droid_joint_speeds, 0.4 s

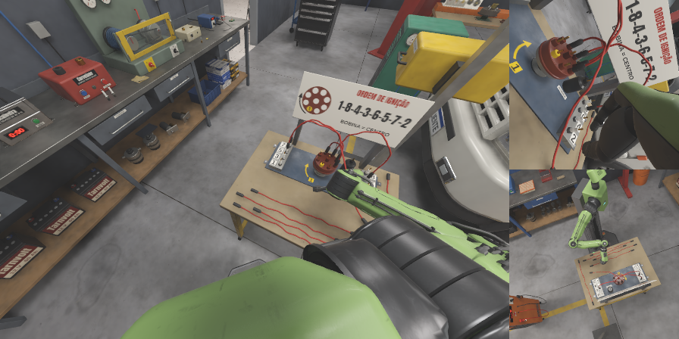R joints -28 57 129 -100 61, 286 -468 215, -31 -42 -85, 75 -66 5, 9, tips 15 30 125, 15 64 125, 6 43 75, -10 40 66. Torso joints 876. Base. Head -18 56. Camera 118 -22 799, 53 -17 -83, -31 -95 0

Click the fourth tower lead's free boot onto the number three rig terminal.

[-0.53, 0.18, -0.61, 1.02, 1.12, 0.90, 0.000, 0.000, 0.000, 0.000, 0.000, 0.000, 0.000, 0.000, 0.000, 0.000, 0.000, 0.000, 0.000, 0.000, 0.000, 0.000, 0.00, 0.00]
